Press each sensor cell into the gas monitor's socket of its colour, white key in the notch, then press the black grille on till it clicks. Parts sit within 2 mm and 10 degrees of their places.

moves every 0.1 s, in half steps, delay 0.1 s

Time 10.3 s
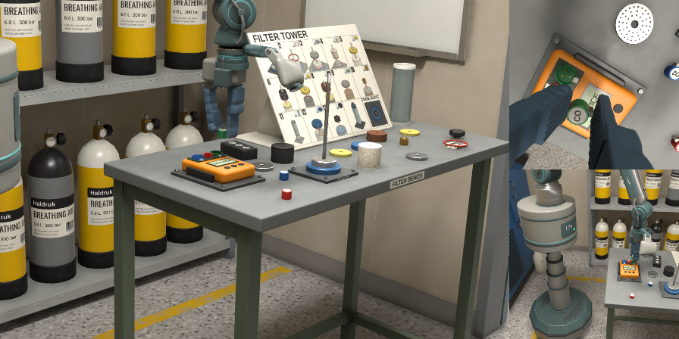C516 R492607681500600499582500443023e441463664

R485524519500544500500
R493518508500520500500
R497508502
hold
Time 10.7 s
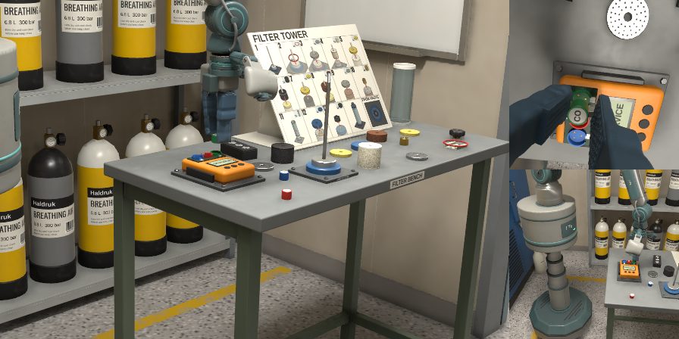C516 R488611685500600499558499419023e441465668

R497500500500502500500
hold
hold
hold
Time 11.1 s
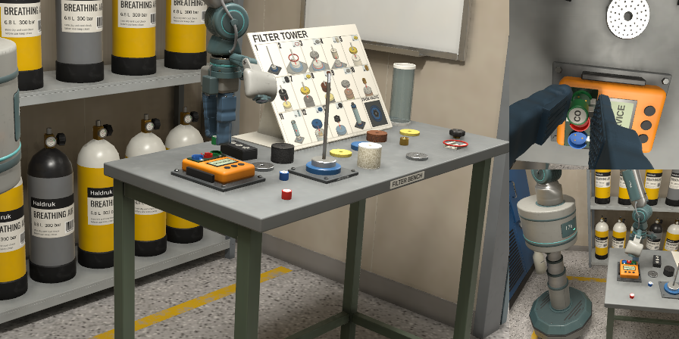C516 R488612685500600499558500418023e442466668

hold
R498498497
hold
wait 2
R499504498
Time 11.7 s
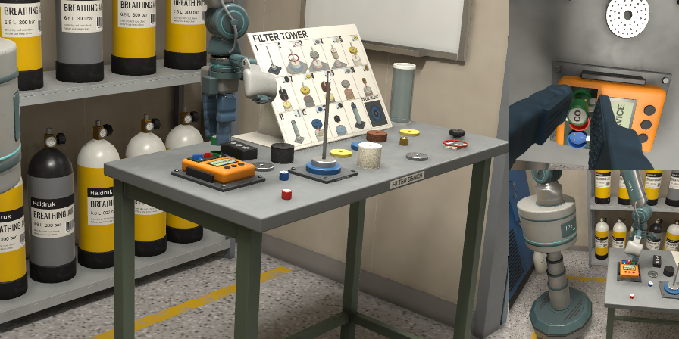C516 R488612685500600499558500418023e442466668

R499512498502498499500
R499518498
R499516498
R499514498
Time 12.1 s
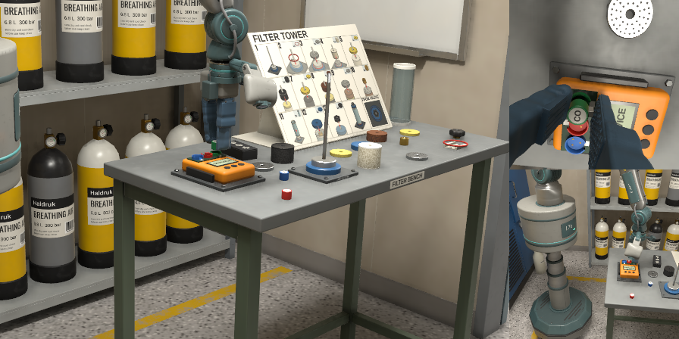C516 R488615685500600500558500419023e443468668

R497514500
R497512500
R497508500
R499504498
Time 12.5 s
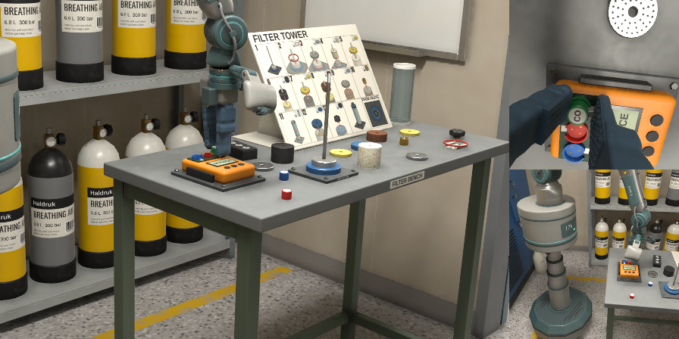C516 R488618685500600500558500419023e444470668

hold
hold
R500498500
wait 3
R497498500
hold
hold
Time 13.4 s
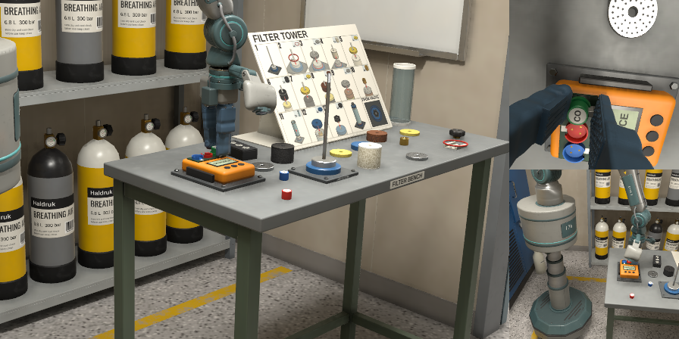C516 R488618685500600500558500419023e444470668

hold
R499498498500500500515
R497502500500500500509
R498504501
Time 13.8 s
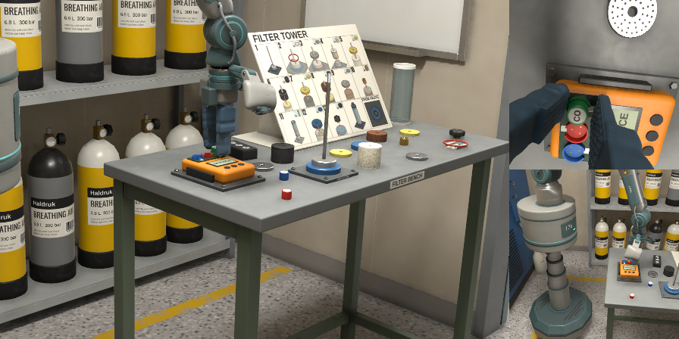C516 R488618685500600499558499419026e444470668

R498504501
hold
R497500500
hold
R499496498
R500492497
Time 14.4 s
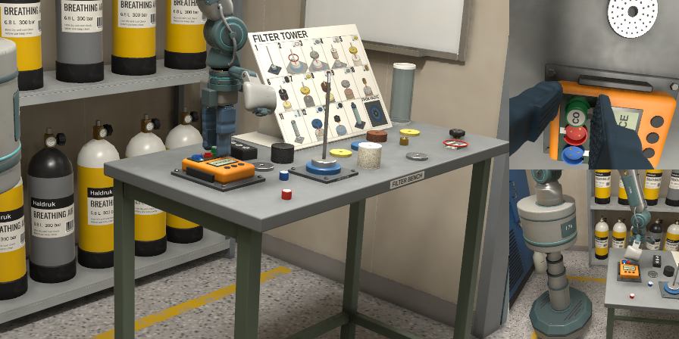C516 R489618685500600500558499419032e444471669

R500486497
R499480498
R499470498
R498458501500498500513
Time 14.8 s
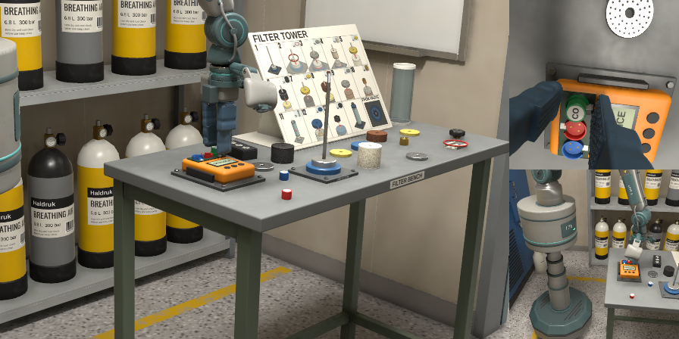C516 R489616685500600500558499419032e443469668

R500440510500488500500
R506428528500474500500
R520422555501450502500
R536428579500428503500
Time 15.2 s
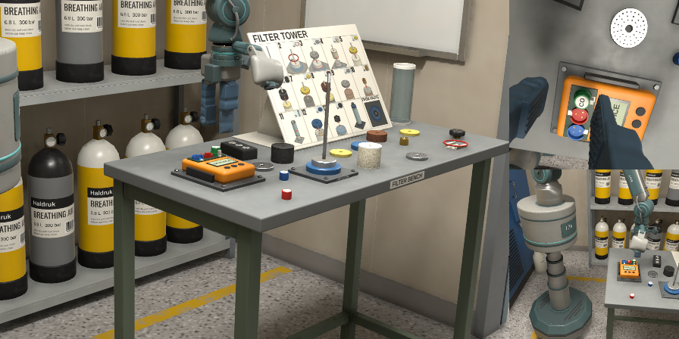C516 R489606687501600500565499424045e439462668

R555444587500416500500
R570464580500414500500
R583482555500416500500
R591494526503416500500
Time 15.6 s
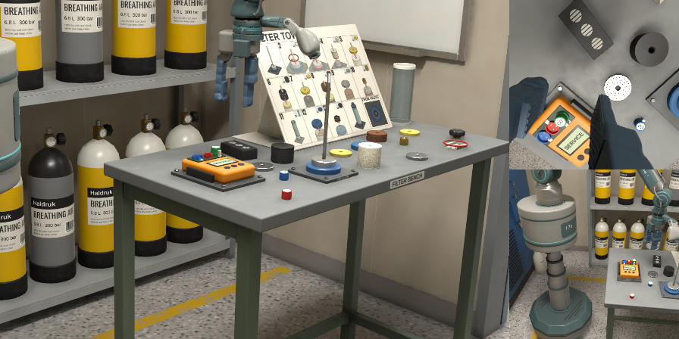C516 R502594704500600499597500475045e438463674

R593510486503414500500
R587522453502410499500
R572538424503408498500
R554548410503410498500
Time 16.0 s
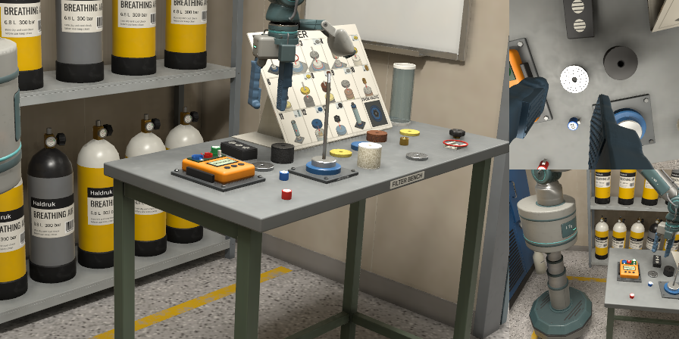C516 R520597701499600499593501536045e445478673

R536564406502416499500
R520574418502424499500
R508576441502444499500
R501564466502464499500
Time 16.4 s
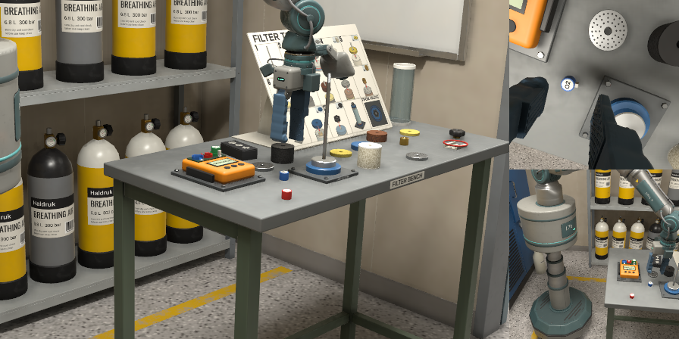C516 R527611684499600500559501581045e452488664

R499542486499482498500
R498522494499494498500
hold
hold
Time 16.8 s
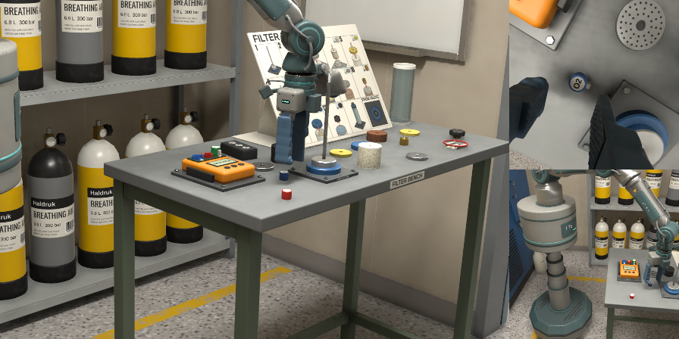C516 R527619681500600500549501587045e454495662

hold
hold
R490502500500500500496
R483506501500500500491
R480514500
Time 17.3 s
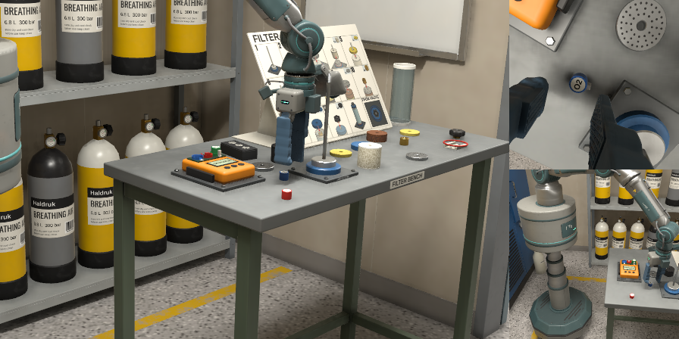C516 R527619681500600500549501587045e454495662

R484522499500500500487
R489530499
R494528499
R497522500
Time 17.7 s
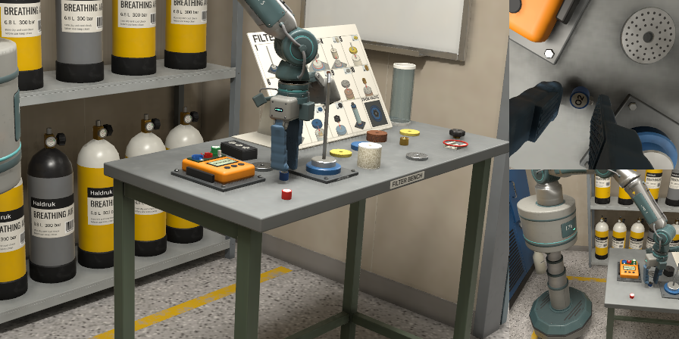C516 R524624681500600500549501587032e454496662

R497512500
R497504500
hold
R497498500500500500482
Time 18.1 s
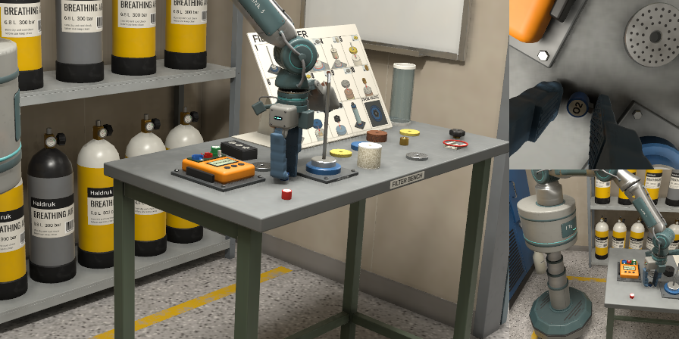C516 R524627681500600500549501587032e455499662

hold
hold
hold
R497496500
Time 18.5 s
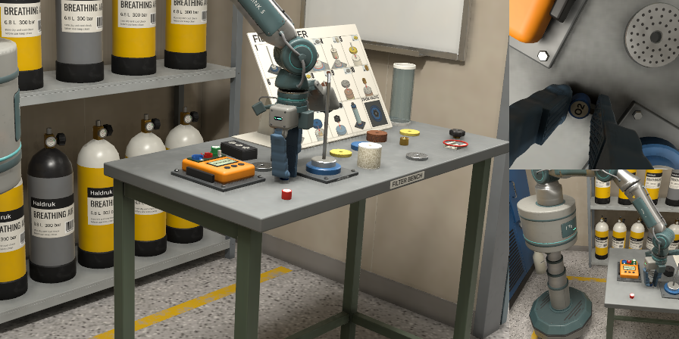C516 R524627681500600500549501587023e455499662

R497488500
R497476500
R497462500
R498456501
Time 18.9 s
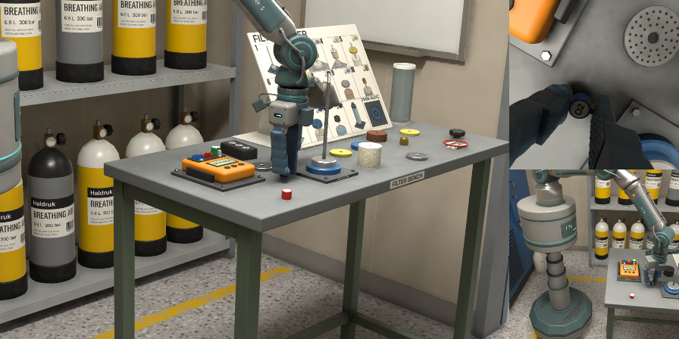C516 R524626681500600500549501587023e455497662

R498466501
hold
hold
hold
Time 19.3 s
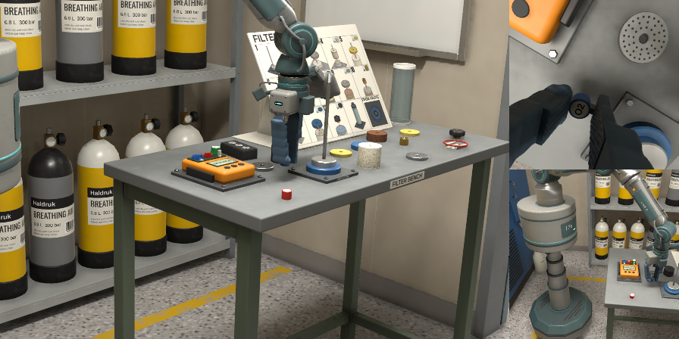C516 R524620681499600500549501587023e454493662

R496486501
R487472503
R464456513
R436450519
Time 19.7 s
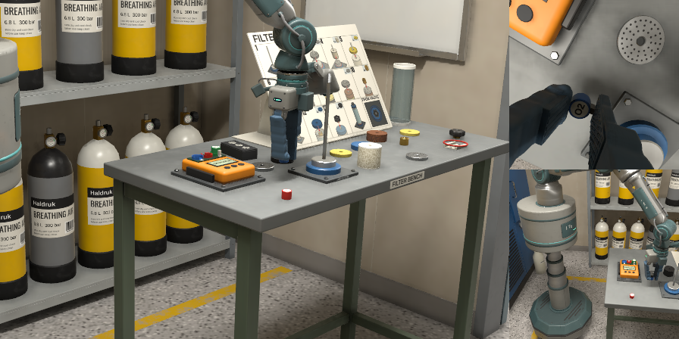C516 R523618681500600500549500587023e453490662

R413454519500506500500
R403464512498518501500
R410474501498550501500
R422480497498582501500
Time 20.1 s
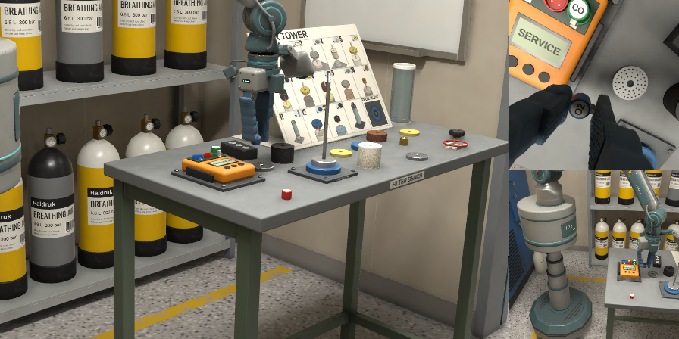C516 R506609684500600500556500583023e447474665

R433486489501602502500
R439490487501606502500
R441492482498606501500
R443494481498606501500
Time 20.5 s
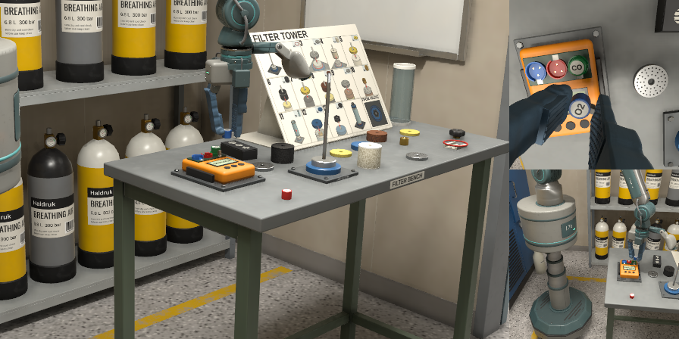C516 R493607682500600501596500526023e442464665

R443500476498604501500
R445506472498598501500
R455516471498582501500
R467522477498562501500
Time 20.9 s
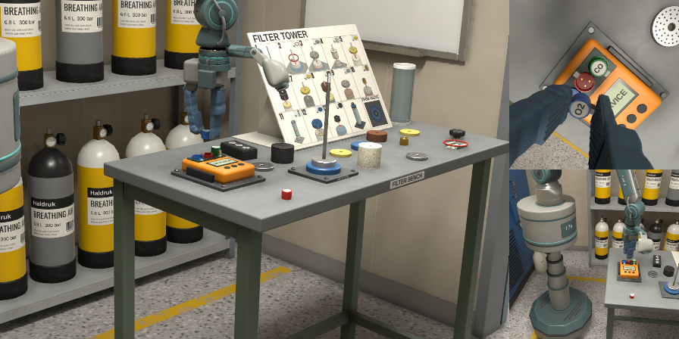C516 R482608678500600500591500458023e439459663

R481522485498536501500
R491516495
R496508498
hold
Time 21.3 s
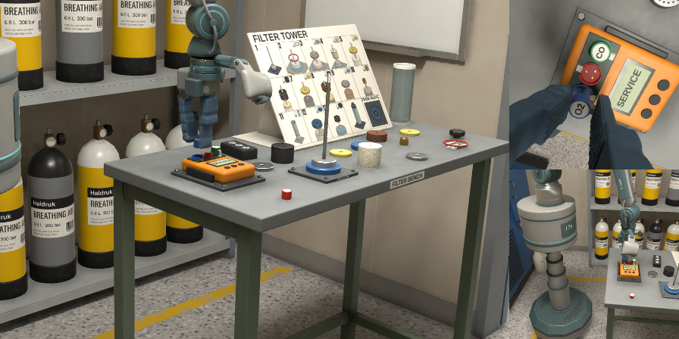C516 R479612675499600500579500439023e440461663

hold
hold
R497504500
R496512501
R497518502
